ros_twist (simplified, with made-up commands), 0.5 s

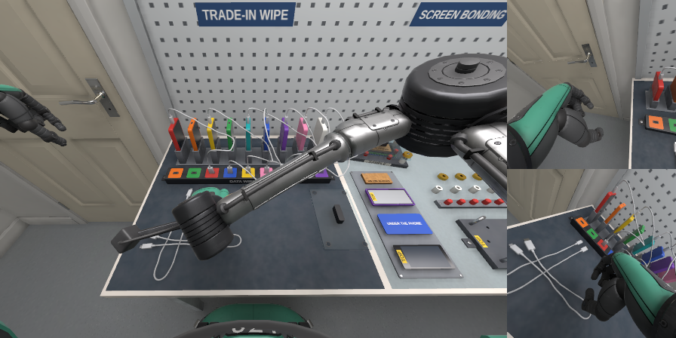R 315 106 84, 0 1 -100, 96 27 0, 8, tips 17 30 106, 18 63 108, 6 43 74, -10 40 66, -21 39 60. L 433 408 255, 16 -23 -96, -82 -57 0, 26, tips 15 -18 124, 15 -75 126, 6 -43 74, -10 -40 66, -21 -39 60. Base. Head 0 43. Camera 118 0 491, 67 0 -74, 0 -100 0

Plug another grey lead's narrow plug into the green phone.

right_twist: {linear: {x: -0.007, y: 0.002, z: -0.025}, angular: {x: 0.01, y: 0.01, z: 0.01}}
right_gripper: {position: 0.009}
right_thumb: {thumb_x: 0.000, thumb_y: 0.000, thumb_z: 0.000}
right_index: {index_x: 0.000, index_y: 0.000, index_z: 0.000}
right_middle: {middle_x: 0.000, middle_y: 0.000, middle_z: 0.000}
right_ring: {ring_x: 0.000, ring_y: 0.000, ring_z: 0.000}
right_little: {little_x: 0.000, little_y: 0.000, little_z: 0.000}
left_twist: {linear: {x: 0.000, y: 0.000, z: 0.000}, angular: {x: 0.00, y: 0.00, z: 0.00}}
left_gripper: {position: 0.026}
left_thumb: {thumb_x: 0.000, thumb_y: 0.000, thumb_z: 0.000}
left_index: {index_x: 0.000, index_y: 0.000, index_z: 0.000}
left_middle: {middle_x: 0.000, middle_y: 0.000, middle_z: 0.000}
left_ring: {ring_x: 0.000, ring_y: 0.000, ring_z: 0.000}
left_little: {little_x: 0.000, little_y: 0.000, little_z: 0.000}
cmd_vel: {linear: {x: 0.000, y: 0.000}, angular: {z: 0.000}}
head: {pan: 0.00, tilt: 0.00}
